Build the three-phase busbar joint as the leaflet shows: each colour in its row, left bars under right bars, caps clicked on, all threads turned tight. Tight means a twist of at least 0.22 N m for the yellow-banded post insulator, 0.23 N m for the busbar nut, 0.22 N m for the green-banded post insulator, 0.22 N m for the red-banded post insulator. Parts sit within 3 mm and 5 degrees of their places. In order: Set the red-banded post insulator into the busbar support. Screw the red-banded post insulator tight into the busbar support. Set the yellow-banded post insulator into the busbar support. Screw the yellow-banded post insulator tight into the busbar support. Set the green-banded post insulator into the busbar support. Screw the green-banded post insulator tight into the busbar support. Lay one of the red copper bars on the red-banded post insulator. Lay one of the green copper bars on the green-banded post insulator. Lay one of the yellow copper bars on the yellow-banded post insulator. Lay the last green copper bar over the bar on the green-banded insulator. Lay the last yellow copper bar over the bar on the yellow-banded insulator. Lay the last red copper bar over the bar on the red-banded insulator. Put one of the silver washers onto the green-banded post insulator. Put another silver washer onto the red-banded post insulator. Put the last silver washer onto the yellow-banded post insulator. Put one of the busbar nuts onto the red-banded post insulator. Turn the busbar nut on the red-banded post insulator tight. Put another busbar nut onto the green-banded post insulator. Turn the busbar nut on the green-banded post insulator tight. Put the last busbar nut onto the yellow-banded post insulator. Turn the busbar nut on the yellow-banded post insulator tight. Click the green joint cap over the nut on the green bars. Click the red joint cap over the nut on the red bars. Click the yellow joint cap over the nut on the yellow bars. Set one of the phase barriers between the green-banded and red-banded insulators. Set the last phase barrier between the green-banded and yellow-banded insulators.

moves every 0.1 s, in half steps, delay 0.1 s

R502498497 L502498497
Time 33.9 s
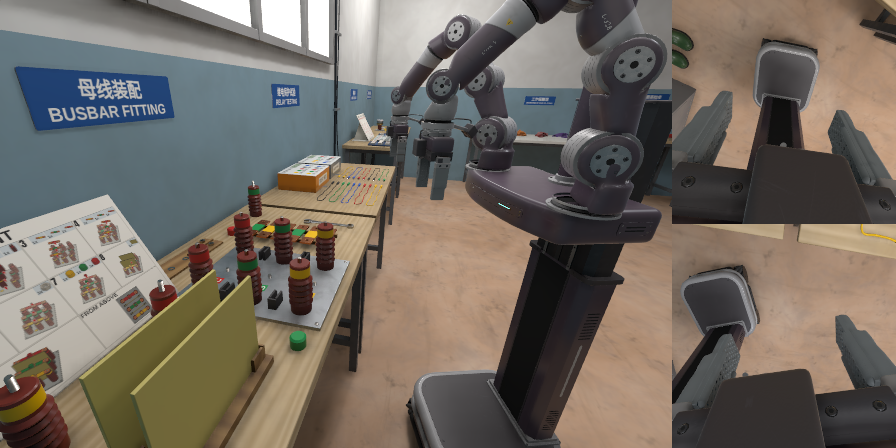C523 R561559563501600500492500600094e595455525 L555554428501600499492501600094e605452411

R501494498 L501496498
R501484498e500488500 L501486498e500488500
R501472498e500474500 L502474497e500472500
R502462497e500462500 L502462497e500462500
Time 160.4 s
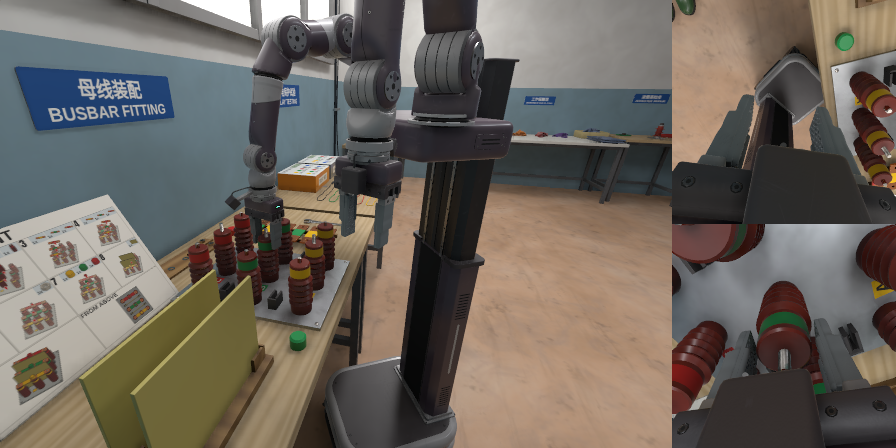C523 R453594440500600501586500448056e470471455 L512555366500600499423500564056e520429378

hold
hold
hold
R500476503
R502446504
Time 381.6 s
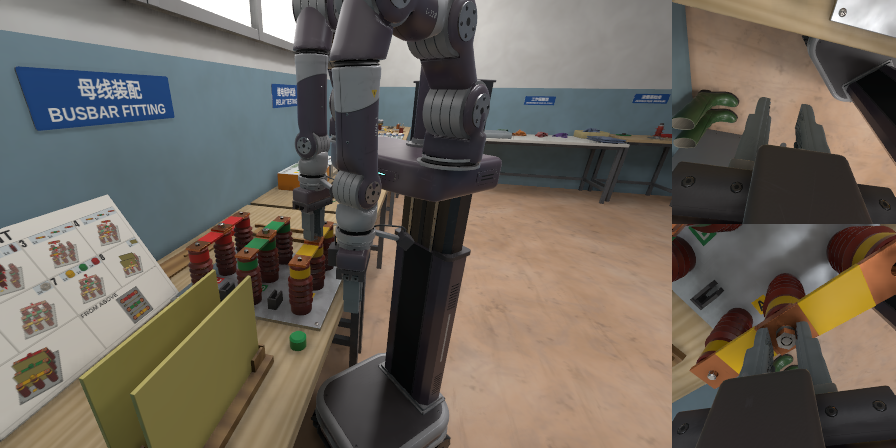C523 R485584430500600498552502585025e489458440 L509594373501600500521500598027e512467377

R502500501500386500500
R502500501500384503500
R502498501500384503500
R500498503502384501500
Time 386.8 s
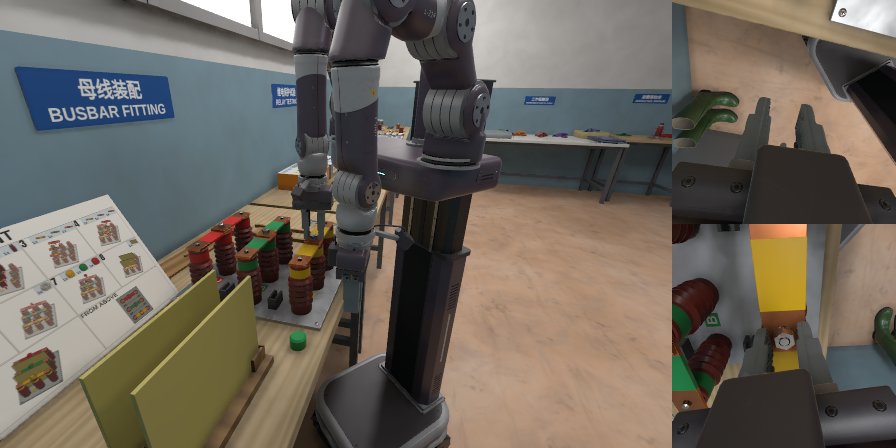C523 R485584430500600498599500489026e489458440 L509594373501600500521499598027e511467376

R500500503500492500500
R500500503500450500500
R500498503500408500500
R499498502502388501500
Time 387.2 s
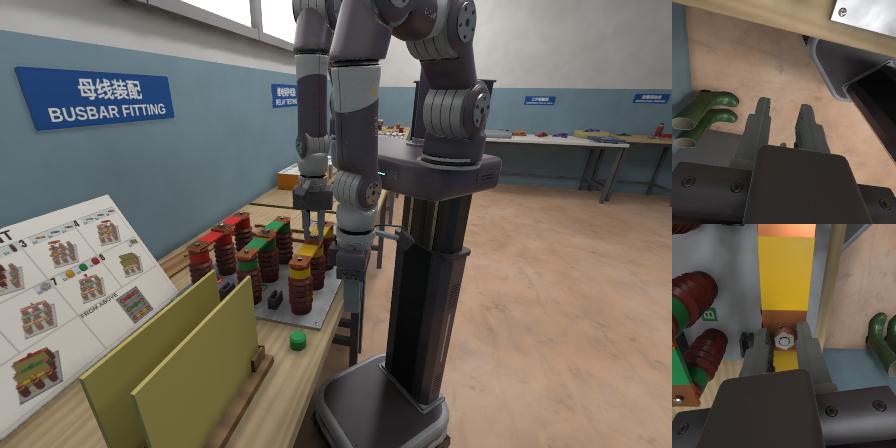C523 R485584430500600498600500505025e489458440 L509594373501600500521500598027e511467376

R499500502500384503500
R502500501499384502500
R502498501500384500500
R500498503500386500500
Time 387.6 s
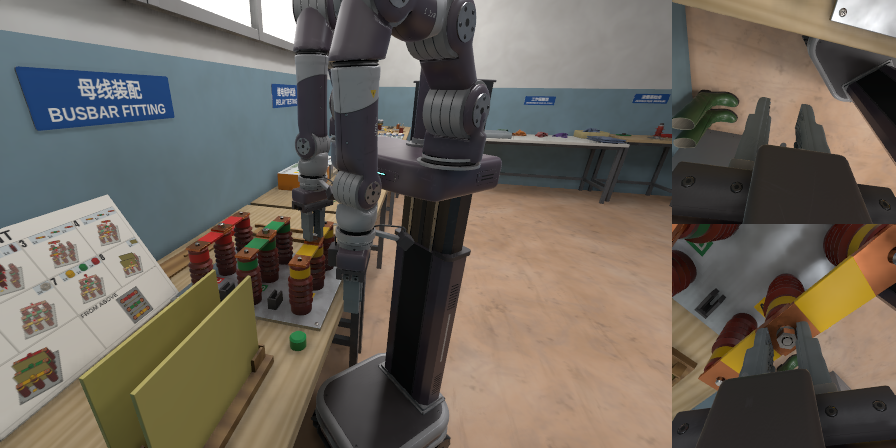C523 R485584430500600498561502579025e489458440 L509594373501600500521499598027e511467376

R499500502499384502500
R502500501500384503500
R502498501500384503500
R502498501502384501500
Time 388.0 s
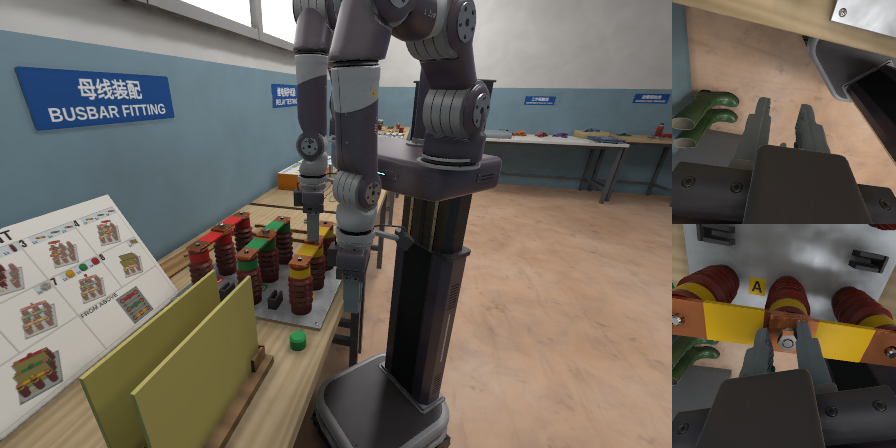C523 R485584430500600498479502598025e489458441 L509594373501600500521500598027e511467376

R502498501502386501500
R500500503499384502500
R500500503499384502500
R500498503500386503500
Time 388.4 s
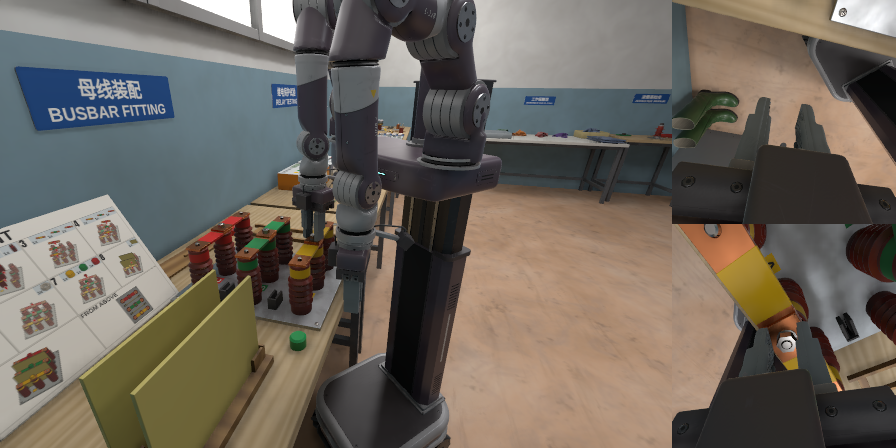C523 R485584430500600498411501546025e489458441 L509594373501600500521499598027e511467376

R503498502500386503500
R503500500500386503500
R502500501500384503500
R503500502500384503500
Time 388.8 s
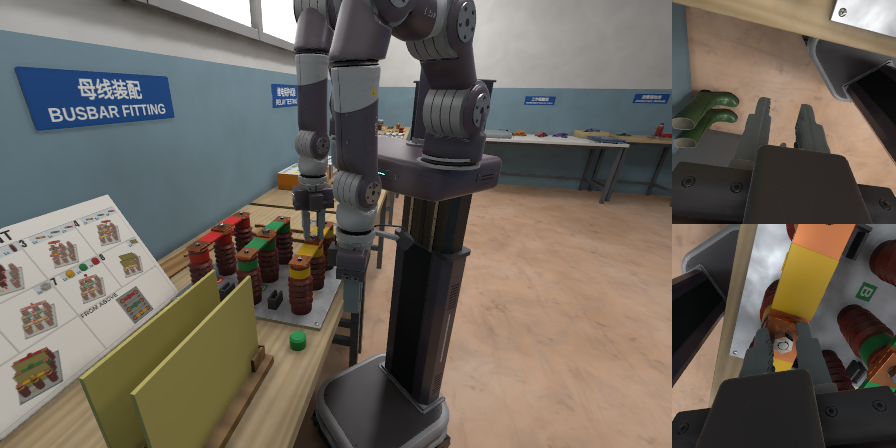C523 R485584430500600498407499463025e489458441 L509594373501600500521500598027e511467376

R502498501499384502500
R499498502499384502500
R499498502499386502500
R497500500499386502500
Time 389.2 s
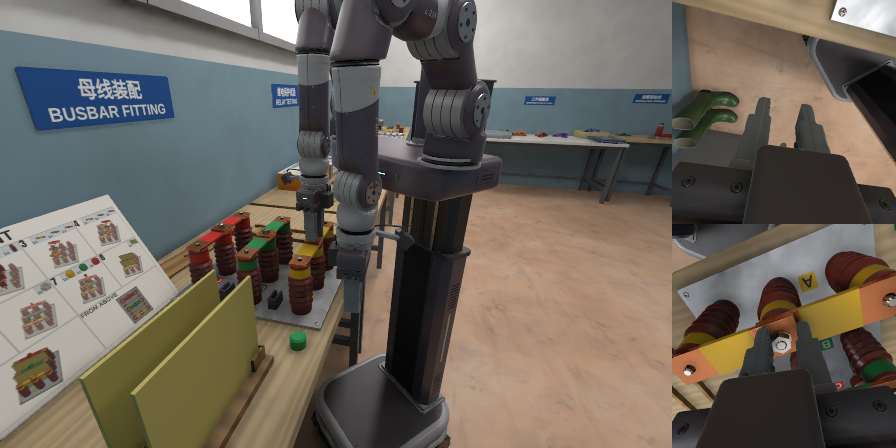C523 R485584430499600498470498405025e490458440 L509594373501600500521500598027e511467376

R498498499499394502484e504500508
R500498500499432502500e504500505
Re518510550
Re518508547
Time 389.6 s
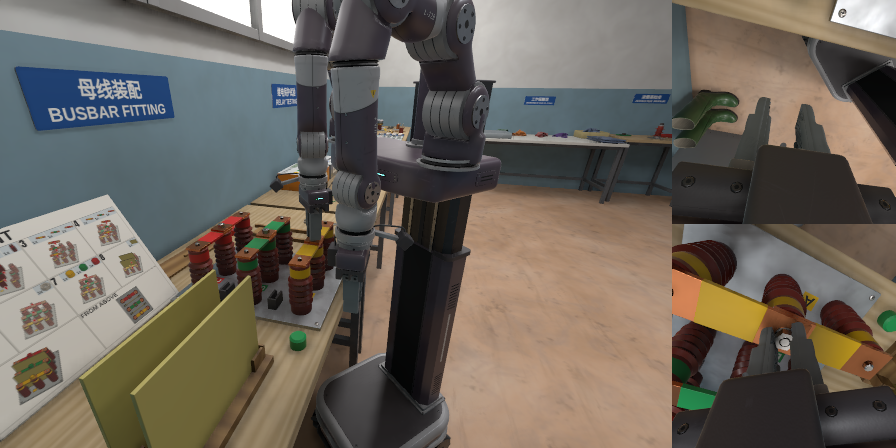C523 R485585431500600499540499408016e489458441 L508594373501600500521500598027e511467377

R501496491497510500500e519508548
R501496491498548499500e515504533
R501496491498590496500
R501496491496610495500
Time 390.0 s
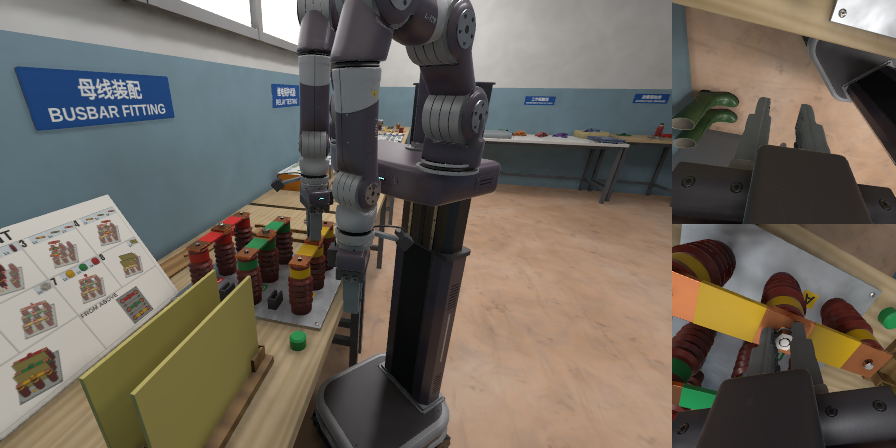C523 R485585431498600499529500404016e491459444 L509594373501600500521499598027e512467377

R501496491495614496500
R500496493497616498500
R500496493498616499500
R500496493498616499500
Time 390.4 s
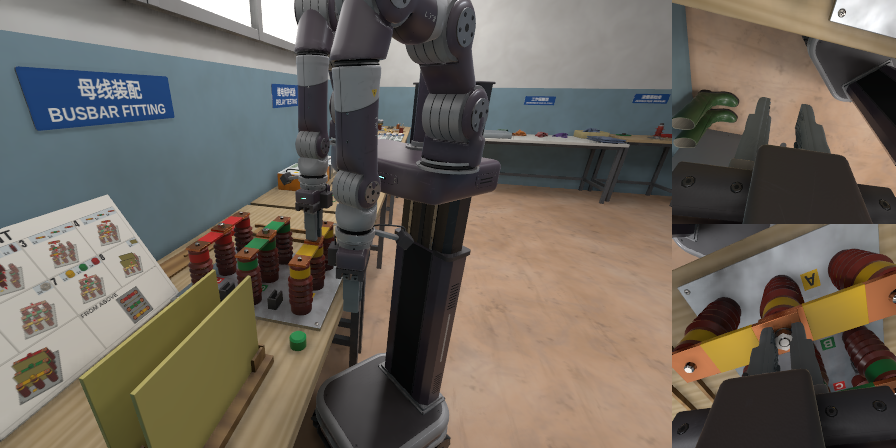C523 R485585431500600499451499413016e490459442 L508594373501600500521500598027e512467377

R500496493497616498500
R500496493497614498500
R499496494497614498500
R499496494497616498500
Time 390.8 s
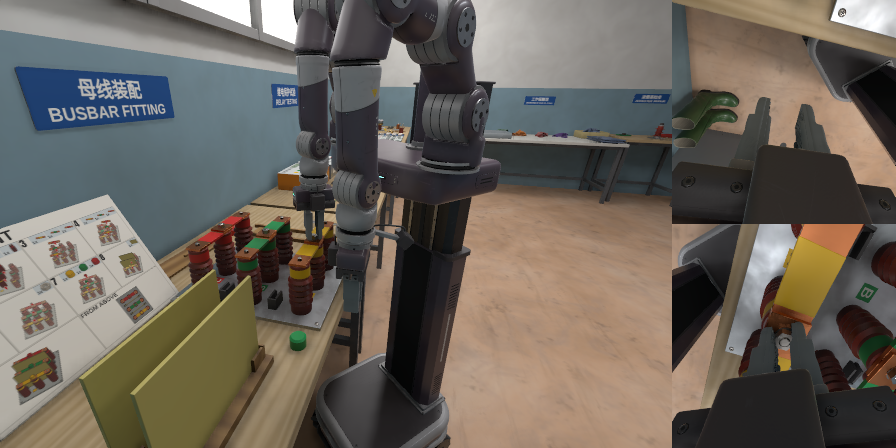C523 R485585431500600499402500478016e489459441 L509594373501600500521500598027e512467377

R499496494498616499500
R498496496498616499500
R498496496497616498500
R498496496497614498500
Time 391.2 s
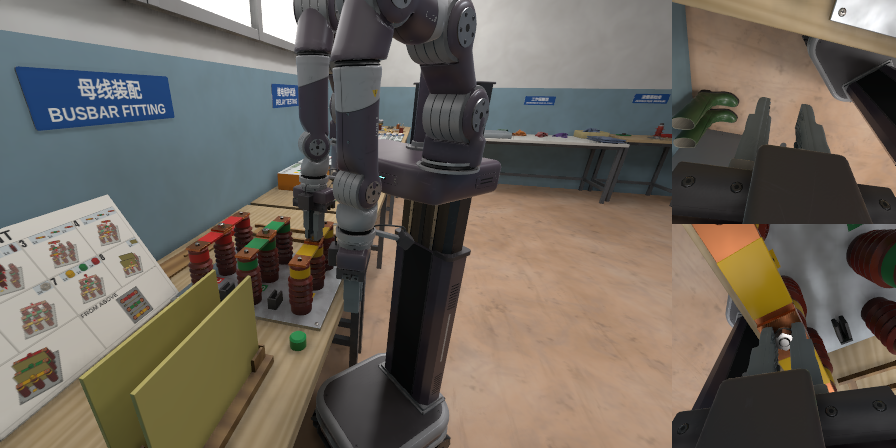C523 R486585431500600499418500558016e489459440 L509594373501600500521500598027e512467377

R498496496497614498500
R497496498497616498500
R498496499498616499500
R498496499498614499500
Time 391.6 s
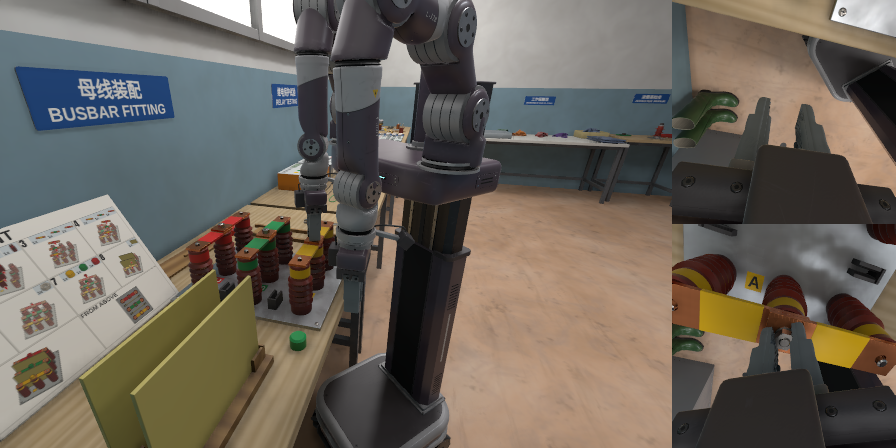C523 R486585430500600499488501599016e489459440 L509594373501600500521500598027e512467377

R498496499497608500500
R498496499497570500500
R498496499497528500500
hold
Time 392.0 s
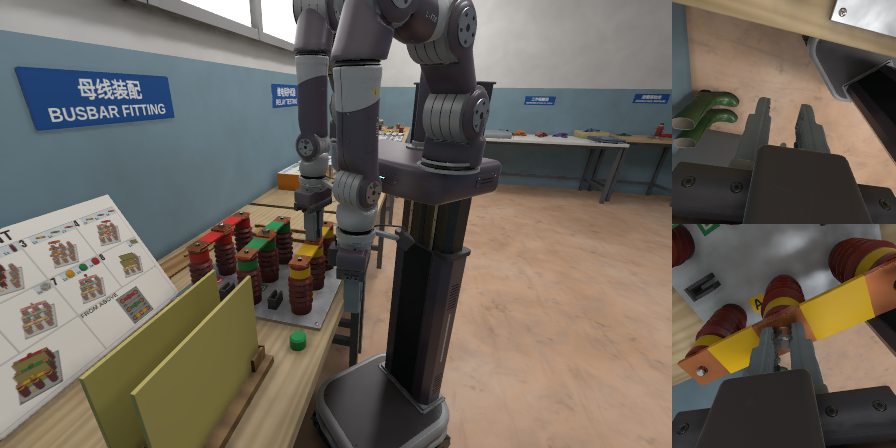C523 R486585430500600499554501584016e489459440 L509594373501600500521500598027e512467377

hold
R498496499498552499500
R500496500498592499500
R500496500497570500500
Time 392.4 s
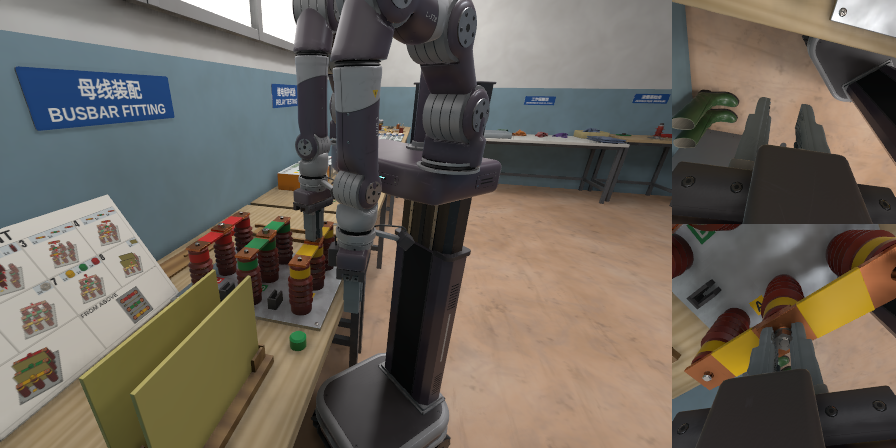C523 R486585430501600499567501574016e489459440 L509594373501600500521500598027e512467377

hold
hold
hold
R499496502500552500500
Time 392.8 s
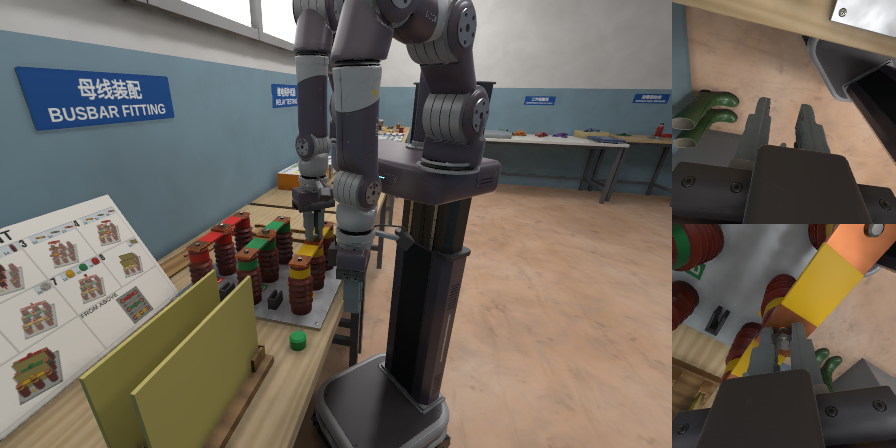C523 R485585430500600498586501551016e489459440 L509594373501600500521499598027e512467377

R499496502500592500500
R499496502498568499500
R499496502497526500500
hold
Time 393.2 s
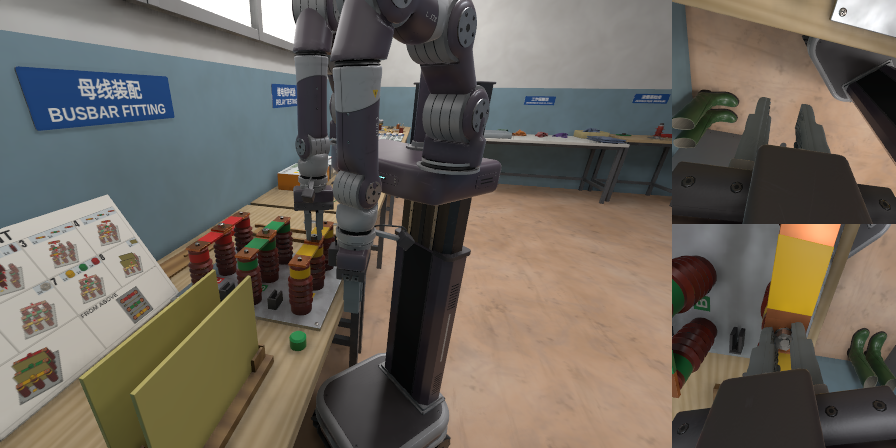C523 R485585430500600498599500511016e489459440 L509594373501600500521500598027e512467377

hold
R500496500500500500510
R500496500500500500509
R500498503500492500500
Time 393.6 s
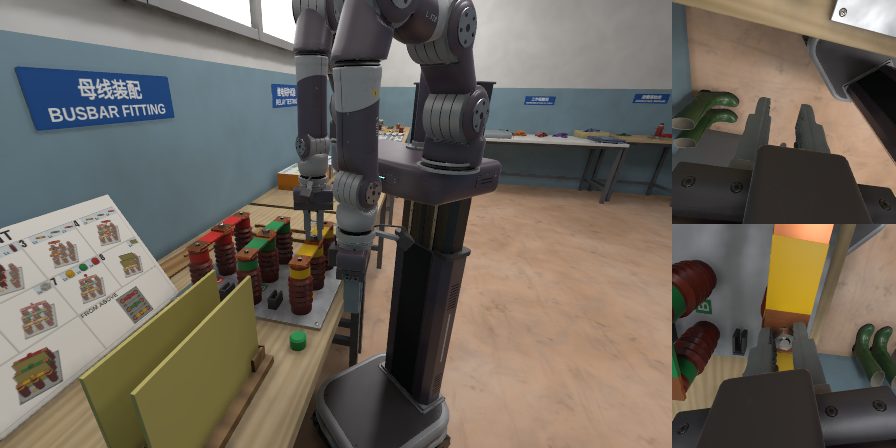C523 R485585430500600498600500509026e489459440 L509594373501600500521499598027e512467377

R500498503499454502500
R500498503499412502500
R500498503500392500500
R500500500500388500500
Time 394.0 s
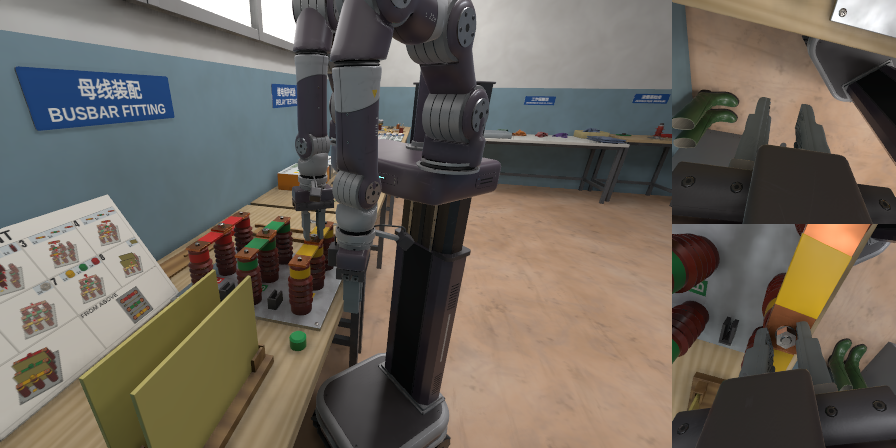C523 R485585430500600498591501541025e489458440 L509594373501600500521500598027e512467377

R502500501500388503500
R502498501499390502500
R500498503500390500500
R500500503502390501500
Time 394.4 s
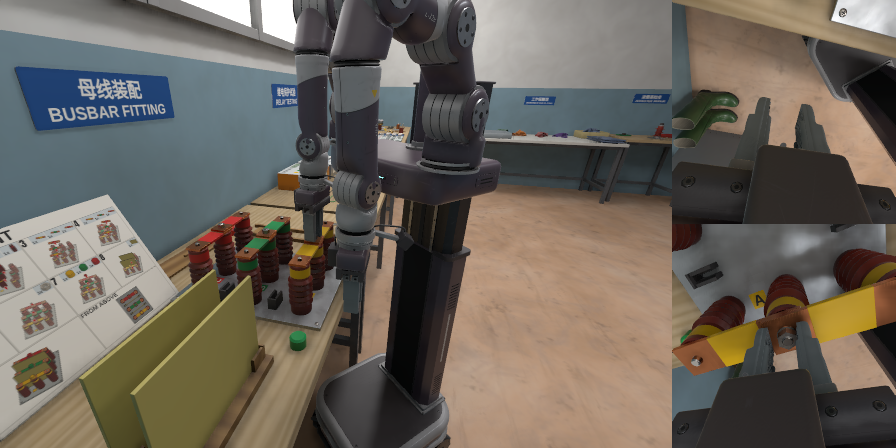C523 R485585430500600498530502595025e489458440 L509594373501600500521499598027e512467377

R500500503500388503500
R502500501499396502484
R502498501500436500500
R501498498500478500500
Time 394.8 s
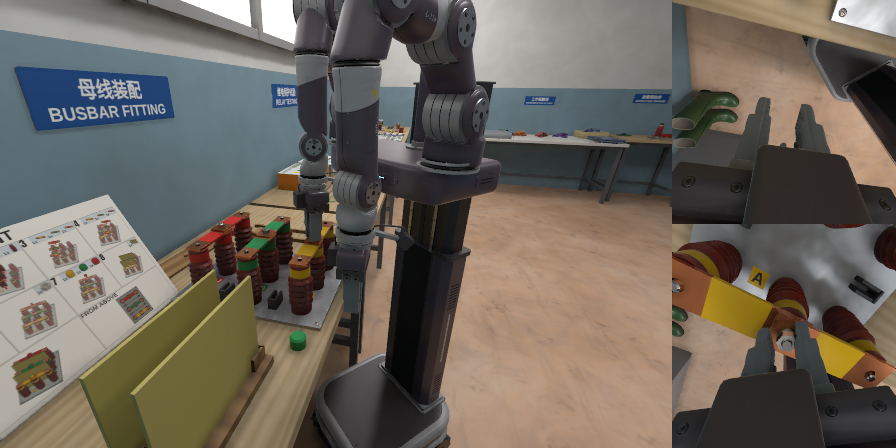C523 R485585430500600498451502587017e489459441 L509594373501600500521500598027e512467377

hold
R501498498500508500500
R501498498498550499500
R500498500498586499500
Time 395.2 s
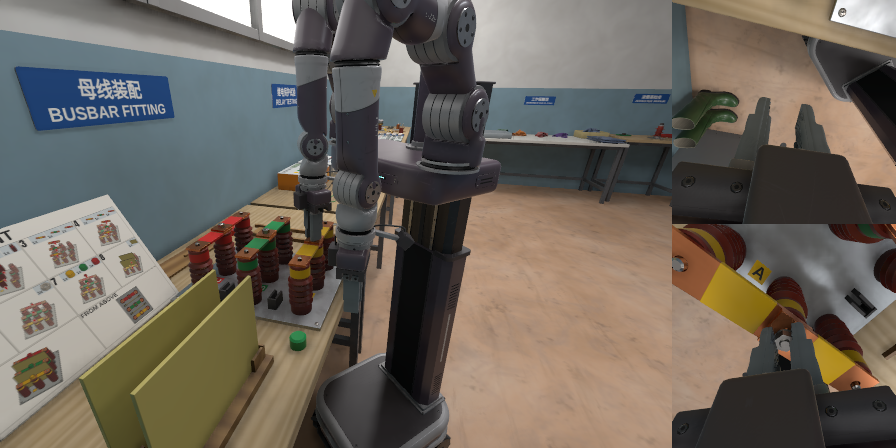C523 R485585430500600499443501582016e489459440 L509594373501600500521500598027e512467377

R501498498498568499500
R501498498500528500500
hold
hold
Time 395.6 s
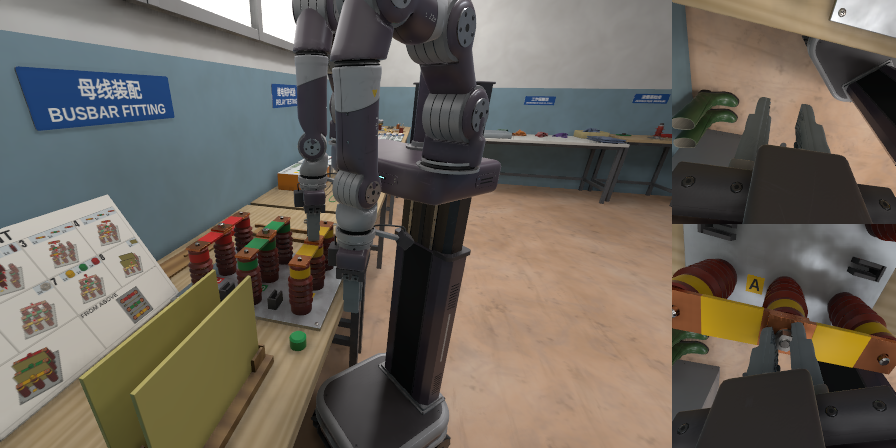C523 R485585430500600499481501598016e489459440 L509594373501600500521500598027e512467377

R501498498498550499500
R501498498498592499500
R501498498498570499500
hold
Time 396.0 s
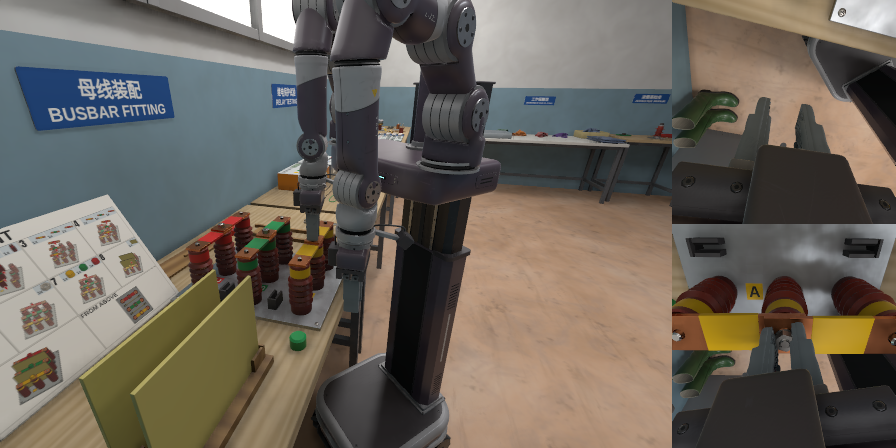C523 R485585430500600499515501599016e489459440 L509594373501600500521500598027e512467377

hold
R501498498498552499500
R501498498498592499500
R501498498498570499500
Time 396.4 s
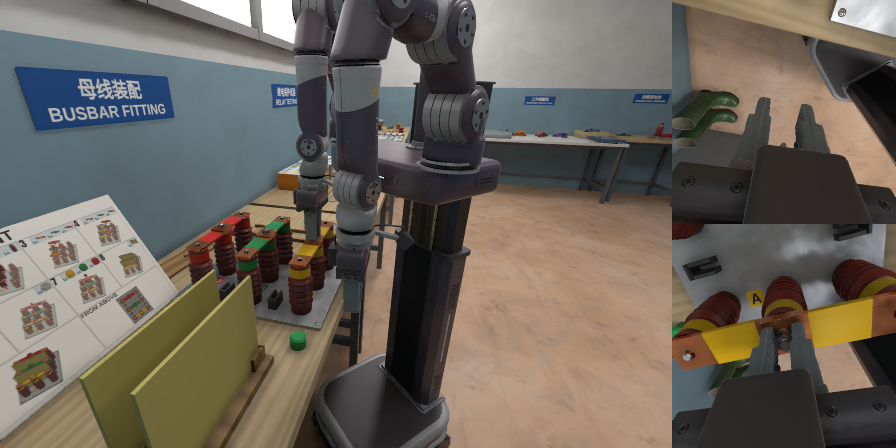C523 R485585431500600499539501592016e489459440 L509594373501600500521500598027e512467377

hold
hold
R502498497498552499500
R501498498498592499500
